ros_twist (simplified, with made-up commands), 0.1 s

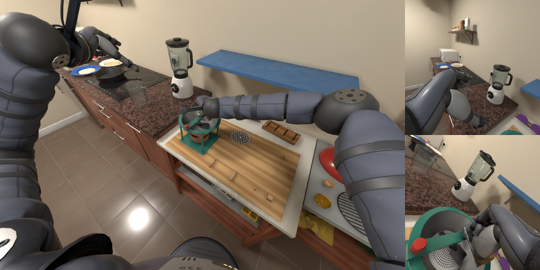R 660 112 1071, 35 14 -93, 87 32 37, 0, tips 21 44 80, 17 52 126, 6 44 74, -10 40 66, -22 39 60. L 531 318 1352, 72 -28 -63, -59 -73 -35, 96, tips 15 12 123, 21 -106 124, 4 -106 125, -13 -107 122, -28 -104 102. Base. Camera 123 13 1482, 68 11 -73, 17 -99 0

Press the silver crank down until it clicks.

right_twist: {linear: {x: 0.000, y: 0.016, z: 0.039}, angular: {x: 0.00, y: 0.00, z: 0.00}}
right_gripper: {position: 0.000}
right_thumb: {thumb_x: 0.000, thumb_y: 0.000, thumb_z: 0.000}
right_index: {index_x: 0.000, index_y: 0.000, index_z: 0.000}
right_middle: {middle_x: 0.000, middle_y: 0.000, middle_z: 0.000}
right_ring: {ring_x: 0.000, ring_y: 0.000, ring_z: 0.000}
right_little: {little_x: 0.000, little_y: 0.000, little_z: 0.000}
left_twist: {linear: {x: 0.000, y: 0.000, z: 0.000}, angular: {x: 0.00, y: 0.00, z: 0.00}}
left_gripper: {position: 0.096}
left_thumb: {thumb_x: 0.000, thumb_y: 0.000, thumb_z: 0.000}
left_index: {index_x: 0.000, index_y: 0.000, index_z: 0.000}
left_middle: {middle_x: 0.000, middle_y: 0.000, middle_z: 0.000}
left_ring: {ring_x: 0.000, ring_y: 0.000, ring_z: 0.000}
left_little: {little_x: 0.000, little_y: 0.000, little_z: 0.000}
cmd_vel: {linear: {x: 0.000, y: 0.000}, angular: {z: 0.00}}
